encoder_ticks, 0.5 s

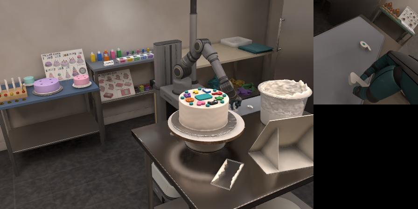R joints -19 34 -12 102 53 61 -109, 426 173 54, -19 1 -98, 4 100 0, 8, tips 13 24 104, 13 52 106, 6 37 56. Torso joints 592. Base. Camera 1787 -978 895, -83 37 -42, 43 90 -4
1836,2435,1915,3206,2656,2747,803,8,13,24,104,13,52,106,6,37,56,592,0,0,2048

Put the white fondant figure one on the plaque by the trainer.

1835,2409,1909,3212,2652,2752,829,0,14,35,101,14,41,102,6,37,53,592,0,0,2048
